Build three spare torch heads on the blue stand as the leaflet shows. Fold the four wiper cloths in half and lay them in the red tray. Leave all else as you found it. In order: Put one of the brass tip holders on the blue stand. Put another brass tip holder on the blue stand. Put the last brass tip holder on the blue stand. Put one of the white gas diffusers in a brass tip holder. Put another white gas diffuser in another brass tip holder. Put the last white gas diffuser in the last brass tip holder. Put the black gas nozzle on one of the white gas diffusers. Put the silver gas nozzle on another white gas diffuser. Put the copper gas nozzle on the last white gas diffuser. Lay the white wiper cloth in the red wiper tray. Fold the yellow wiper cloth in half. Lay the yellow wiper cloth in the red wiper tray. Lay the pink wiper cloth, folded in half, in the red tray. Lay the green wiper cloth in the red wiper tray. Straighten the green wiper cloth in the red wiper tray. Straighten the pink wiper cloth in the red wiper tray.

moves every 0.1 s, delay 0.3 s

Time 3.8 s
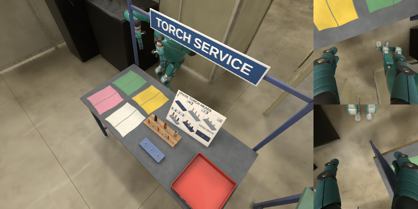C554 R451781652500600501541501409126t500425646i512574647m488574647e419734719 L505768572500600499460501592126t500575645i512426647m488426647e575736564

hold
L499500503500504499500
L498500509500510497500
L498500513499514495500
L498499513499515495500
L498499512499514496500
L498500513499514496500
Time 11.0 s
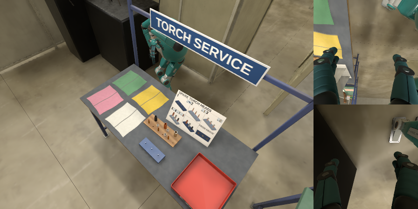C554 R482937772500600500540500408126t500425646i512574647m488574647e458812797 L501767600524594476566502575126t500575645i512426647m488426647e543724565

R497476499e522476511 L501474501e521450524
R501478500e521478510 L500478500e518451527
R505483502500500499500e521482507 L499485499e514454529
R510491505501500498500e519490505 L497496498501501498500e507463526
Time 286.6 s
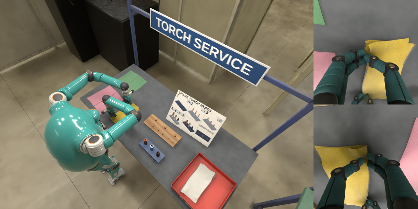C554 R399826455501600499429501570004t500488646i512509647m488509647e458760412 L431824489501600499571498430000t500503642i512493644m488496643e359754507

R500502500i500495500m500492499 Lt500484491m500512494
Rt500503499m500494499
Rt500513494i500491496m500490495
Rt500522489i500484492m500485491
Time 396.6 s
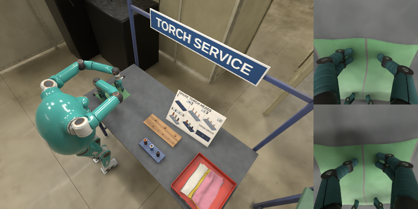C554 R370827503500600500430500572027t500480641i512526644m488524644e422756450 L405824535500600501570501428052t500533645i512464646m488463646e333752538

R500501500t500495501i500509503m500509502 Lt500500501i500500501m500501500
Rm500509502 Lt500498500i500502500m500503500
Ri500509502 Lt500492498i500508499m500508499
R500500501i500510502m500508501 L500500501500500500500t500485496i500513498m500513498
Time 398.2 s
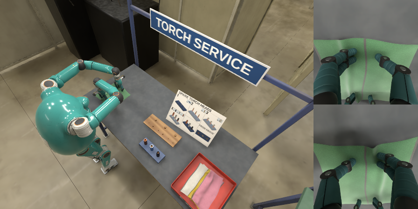C554 R371826503500600500430500572049t500468645i512534647m488534647e423755450 L405824535500600501570501428044t500531645i512471646m488470646e333752538

R498501500501500501500 Lt500498500i500500501m500501500
Ri500501500m500497500 L500500499t500493499i500505500m500505500
Ri500501500m500498500 Lt500488497i500510498m500509498
R500501500 L500500500t500499500i500501500m500501500
Ri500501500 Lt500504501i500499500
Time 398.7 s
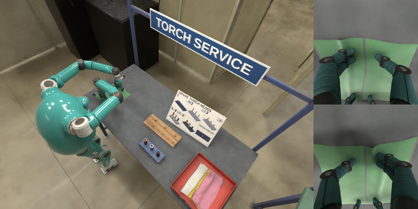C554 R370826503499600501430499572047t500468645i512532647m488532647e423756450 L405824535500600501570501428045t500531645i512468647m488469646e333752538

Ri500499500 Li500497501
hold
hold
Lt500501500
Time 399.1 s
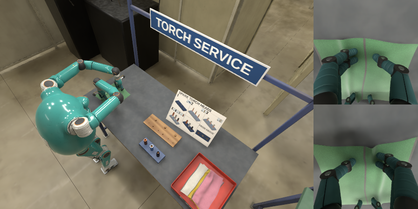C554 R370826503499600501430499572047t500468645i512532647m488531647e423756450 L405824535500600501570501428038t500528645i512472646m488472646e333752538

hold
Rm500500499
hold
Ri500498500
hold
Ri500498499
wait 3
Rt500500501
Ri500501501
Rm500500501
hold
hold
R500501500500500500500
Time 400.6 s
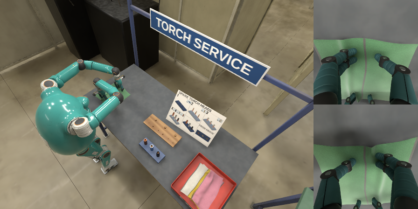C554 R371826503500600501430499572046t500468646i512531647m488531647e423755450 L405824535500600501570501428041t500530645i512471647m488472646e333752538

hold
Rt500499500
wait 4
Rt500499499i500500499
hold
hold
hold
Ri500500501
hold
Rm500500499
hold
Rt500501501
hold
hold
Rm500500501
hold
hold
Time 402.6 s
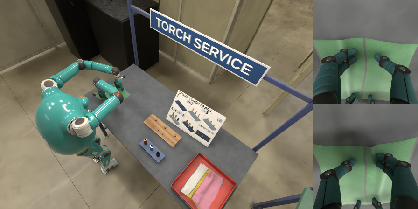C554 R371826503500600501430499572046t500468646i512531647m488531646e423756450 L405824535500600501570501428041t500530645i512471647m488472646e333752538

hold
hold
Rt500500499i500500499
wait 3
Lt500499500i500501500
Rt500500501i500500501 Lt500495499i500504499m500504499
Lt500499500i500501500m500501500
Rm500500499 Lt500494499i500505499m500505499
Lt500500501i500500501m500500501
hold
hold
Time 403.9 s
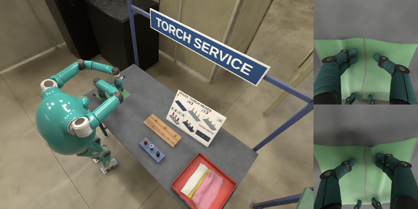C554 R371826503500600501430499572046t500468645i512531647m488531647e423755450 L405824535500600501570501428037t500527645i512473646m488473646e333752538

Rm500500501 Lt500501500
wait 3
Li500500499
hold
Rt500500499i500500499
Li500499500
hold
hold
Rt500500501i500500501
hold
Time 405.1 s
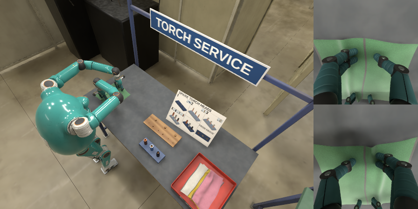C554 R370826503500600501430499572046t500468645i512531646m488531647e423755450 L405824535500600501570501428037t500527646i512473646m488473647e333752538

hold
Rm500500499
hold
hold
hold
Rm500500501
hold
hold
Rt500499500
hold
hold
Ri500501499
hold
hold
hold
Ri500500501
hold
Rm500500499
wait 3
Ri500499500
Rm500500501
hold
Rt500499499
hold
hold
Rt500500501
hold
hold
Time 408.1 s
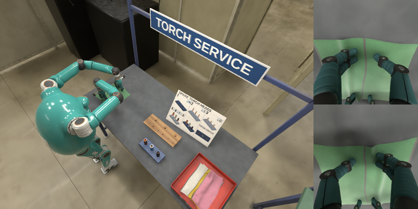C554 R370826503500600501430499572047t500467645i512531647m488531647e423755450 L405824535500600501570501428037t500527646i512473646m488473647e333752538

Rt500501500i500499499m500500499
hold
hold
hold
Ri500501501m500500501
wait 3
L499496500
L499492500499500500500t500503500i500498500m500498500
L500491500
L499492501t500504500i500496500m500496500
Lt500504500i500496500m500496500
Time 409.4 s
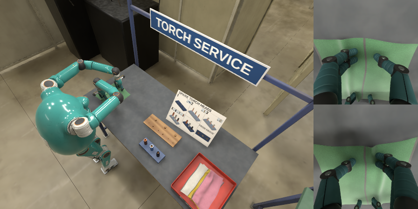C554 R371826503500600501430499572046t500468645i512530647m488531647e423755450 L405823535500600501570501428037t500527646i512473646m488473647e332751539

Ri500501500m500501499 L500498501i500496500m500496500
L500499500t500505500i500495500m500495500
L500499500
hold
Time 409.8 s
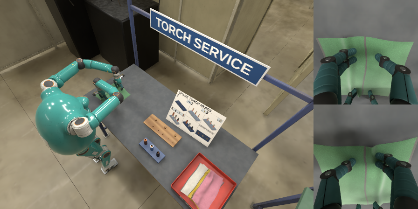C554 R371826503500600501430499572046t500468645i512531647m488531647e423755450 L405820535500600500570500428044t500531646i512470646m488470647e332750539

Lt500504500i500496500m500496500
Rm500500501 Lm500496500
hold
Rt500501500i500502500
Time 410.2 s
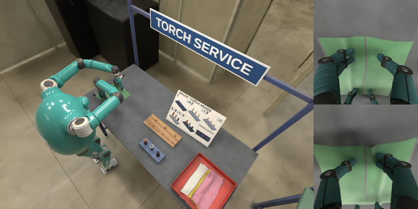C554 R371826503500600501430499572046t500468645i512531647m488531646e423755450 L405820535500600500570500428054t500536646i512465646m488465647e332749539

Rm500499500 L499500501t500504500i500496500m500496500
hold
hold
Lt500501500
Lt500503500i500496500m500497500
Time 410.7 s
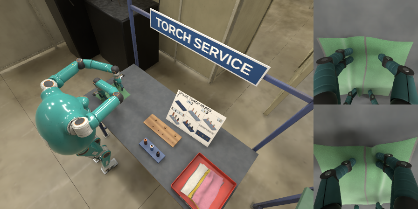C554 R371826503500600501430499572047t500468645i512532647m488532647e423755450 L405820535500600500570500428062t500540646i512461646m488461647e331749539

Lm500497500
Ri500499500
hold
Lt500504500i500496500m500496500
hold
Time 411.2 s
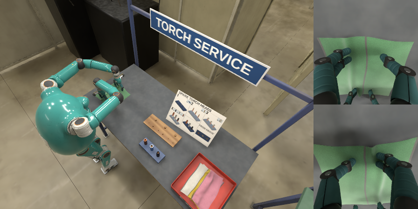C554 R371826503500600501430499572047t500468645i512532647m488531647e423755450 L405820535500600500570500428070t500544646i512457646m488457647e331749539

L499500501
hold
Lt500503500i500497500m500496500
Lt500503500
hold
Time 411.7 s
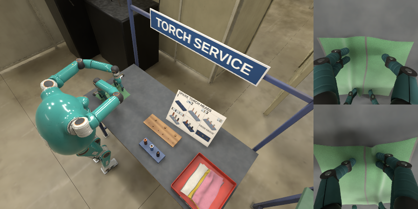C554 R371826503500600501430499572047t500468645i512531647m488531647e423755450 L404820535500600500570500428077t500548646i512453646m488454647e331749539

Ri500499500 Lm500499500
Lt500504500i500496500m500497500
L500501500m500496500
L500502501
L500504501
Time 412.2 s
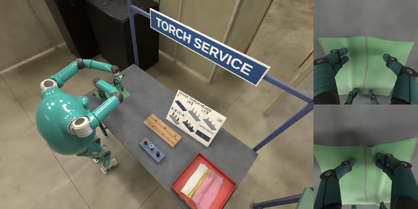C554 R371826503500600501430499572047t500468645i512531647m488531647e423755450 L404820535500600500570500428083t500551646i512451646m488450647e331749539

L500506500
L500507499
L500507500
Ri500499500 L500505500
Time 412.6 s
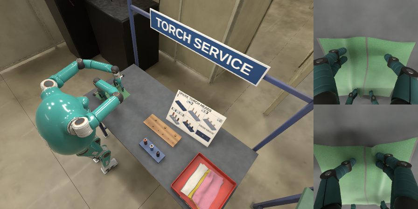C554 R371826503500600501430499572046t500468645i512531647m488531647e423755450 L404821536500600500570500428090t500554646i512447646m488447647e331750539

L500504500
Rt500502500 L500503500
L500503500
hold
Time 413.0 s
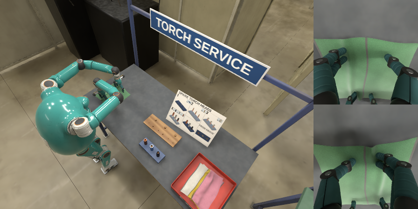C554 R371826503500600501430499572046t500468645i512531647m488531647e423755450 L404824535500600500570500428090t500554646i512447646m488447647e332751539

hold
Rt500501500 Lt500497500i500503501m500504500
Lt500494500m500502500
Lt500490500i500506500m500505500
Lt500499500i500501500m500501500
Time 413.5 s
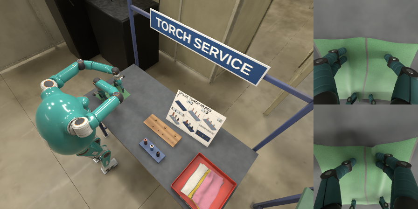C554 R371826503500600501430499572045t500469646i512531647m488531647e423755450 L404824535499600500570501428090t500554646i512447646m488446647e332752539

Lt500496500i500506500m500505500
Ri500501500 Lt500491499i500511500m500510500
Rt500501500 Lt500502500i500503500m500502500
Lt500499500i500506500m500505500
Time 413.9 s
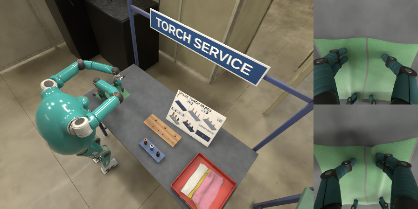C554 R371826503500600501430499572045t500468646i512531647m488531647e423755450 L404824536499600501570501429082t500548646i512448646m488448647e332752539

Rt500500499 Lt500498500i500507500m500506500
Lt500505500i500499500m500499500
Li500498501
Lm500497500
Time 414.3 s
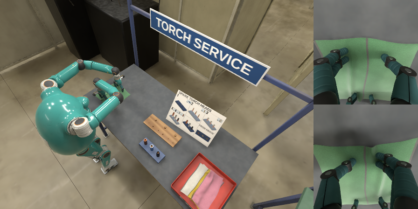C554 R371826503500600501430499572046t500468645i512531647m488531647e423755450 L404824536499600501570501429075t500544646i512452646m488452646e332752539

Rt500500501 Li500498501
Lm500499500
hold
Rt500499500
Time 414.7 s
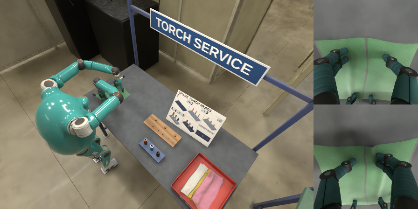C554 R370826503500600501430499572046t500468645i512531646m488531647e423756450 L404824535499600501570501428083t500550646i512450647m488450646e332752539

Li500499500
Lm500501500
hold
hold
hold
hold
hold
hold
Rt500499501
hold
hold
hold
Rt500498500
hold
hold
hold
Li500499500
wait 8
Rt500498500
hold
hold
hold
hold
hold
hold
hold
Ri500499500
Lt500496500i500504500m500504500
Lt500495500m500505500
Lt500498500i500503500m500503500
Lt500495500i500506500m500505500
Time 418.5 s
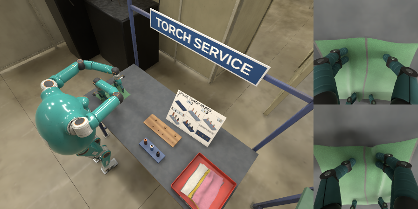C554 R370826503500600501430499572046t500467645i512531646m488531647e423756450 L404824535500600500570501428083t500550646i512450647m488451646e332752539

Lt500488499i500512500m500511500
Lt500501500i500503500m500503500
Rt500500501 Lt500493499i500510500m500509500
Ri500501500 Lt500507500i500499500m500496500
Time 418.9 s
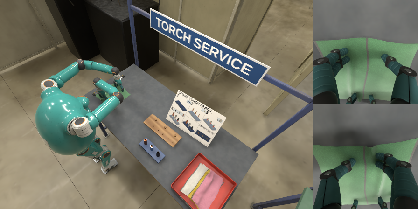C554 R370826503500600501430499572046t500467645i512531646m488531647e423756450 L404824536499600501570501429071t500543646i512453646m488456646e332752539

hold
Lt500506500m500495500
Lm500495500
Rt500499500 Li500499501
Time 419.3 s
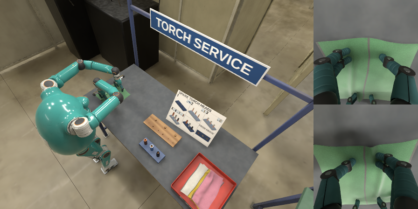C554 R371826503500600501430499572046t500468646i512531646m488531647e423755450 L404824536499600501570501428071t500544645i512455646m488457646e332752539

hold
hold
Lm500500501
Lm500502500
hold
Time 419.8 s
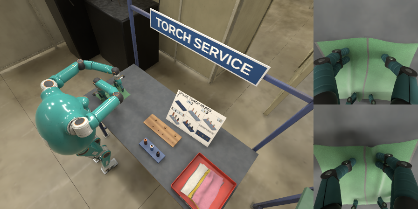C554 R371826503500600501430499572046t500468646i512531646m488531647e423755450 L404824535500600500570501428076t500546645i512454647m488453646e332752539

Rt500499499
hold
hold
Li500500501
Li500500501
Rt500501501i500499500 Li500500501
Li500500499
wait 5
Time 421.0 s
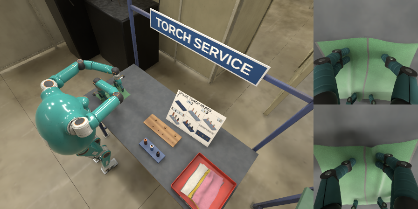C554 R371826503500600501430499572046t500468646i512531646m488531647e423755450 L404824535499600501570501428075t500546645i512454646m488454646e332752539

Li500500501
hold
Lm500501500
Rt500500499
hold
hold
hold
hold
Ri500501500
Rt500500501
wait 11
Lt500496500i500504500m500504500
Lt500494500
Rt500500499 Lt500497500i500503500
Lt500494500i500506500m500505500
